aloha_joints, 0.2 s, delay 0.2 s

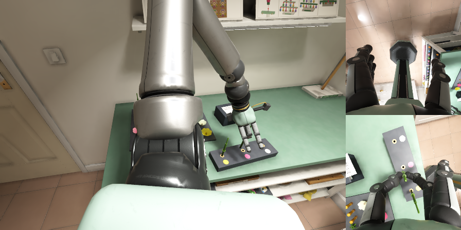R joints -9 135 -125 125 10 9 -28, -221 -560 156, -42 0 -91, -8 100 4, 2, tips 0 -9 145, 23 82 144, 0 11 146, -23 82 144. L joints 137 12 -114 99 -71 44 -96, 484 33 334, 0 0 -100, 0 -100 0, 126, tips 0 76 145, 23 -74 147, 0 -74 147, -23 -74 147. Torso joints 669. Base. Head -86 41. Camera 58 -87 644, 5 -75 -65, -100 -7 0
[2.396, 0.217, -1.991, 1.721, -1.236, 0.762, -1.681, 1.00, 0.000, 0.076, 0.145, 0.023, -0.074, 0.147, 0.000, -0.074, 0.147, -0.023, -0.074, 0.147, -0.165, 2.354, -2.177, 2.184, 0.179, 0.149, -0.485, 0.02, 0.000, -0.009, 0.145, 0.023, 0.082, 0.144, 0.000, 0.011, 0.146, -0.023, 0.082, 0.144, 0.669, 0.000, 0.000, 0.000, -1.498, 0.710]

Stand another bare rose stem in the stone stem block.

[2.396, 0.217, -1.990, 1.721, -1.236, 0.762, -1.681, 1.00, 0.000, 0.076, 0.145, 0.023, -0.074, 0.147, 0.000, -0.074, 0.147, -0.023, -0.074, 0.147, -0.152, 2.331, -2.193, 2.166, 0.184, 0.147, -0.498, 0.00, 0.000, 0.003, 0.139, 0.023, 0.087, 0.140, 0.000, -0.007, 0.138, -0.023, 0.087, 0.140, 0.669, 0.000, 0.000, 0.001, -1.498, 0.710]
